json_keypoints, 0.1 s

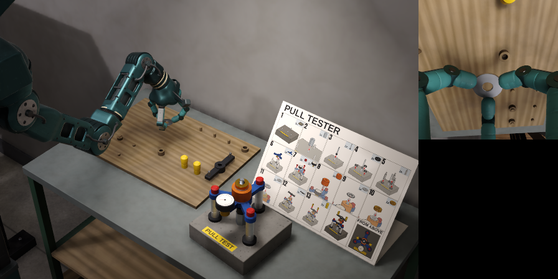R 617 21 112, -1 1 -100, -82 58 1, 31, tips 0 -25 136, 20 12 136, -20 12 136. Base. Camera -565 -1063 1271, 63 49 -61, 61 -80 -1
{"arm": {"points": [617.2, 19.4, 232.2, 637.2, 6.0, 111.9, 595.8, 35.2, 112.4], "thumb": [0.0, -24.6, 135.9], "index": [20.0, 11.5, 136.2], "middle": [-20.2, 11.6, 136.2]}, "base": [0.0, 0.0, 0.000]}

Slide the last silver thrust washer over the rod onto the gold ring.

{"arm": {"points": [614.7, -36.7, 248.1, 628.5, -47.9, 128.0, 600.9, -24.6, 128.1], "thumb": [0.0, -20.6, 133.8], "index": [13.0, 7.6, 132.1], "middle": [-14.2, 7.7, 133.0]}}
